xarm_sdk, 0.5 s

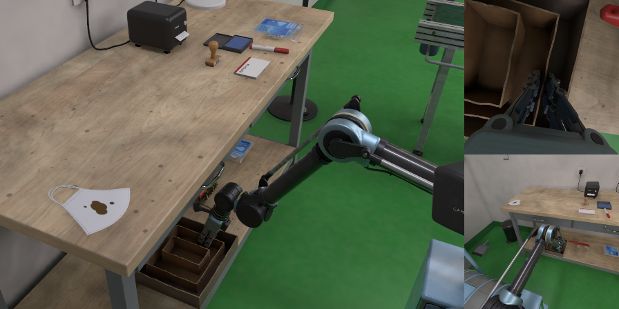R 346 909 41, 0 33 -94, 100 -1 0, 14. Camera -763 350 1345, 74 31 -59, 41 -91 3
arm.set_servo_cartesian([345.9, 909.3, 41.3, -179.7, -19.4, 89.1])
arm.set_gripper_position(99)

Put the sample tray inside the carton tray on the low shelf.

arm.set_servo_cartesian([354.1, 895.9, 103.2, -179.7, -19.5, 88.6])
arm.set_gripper_position(383)
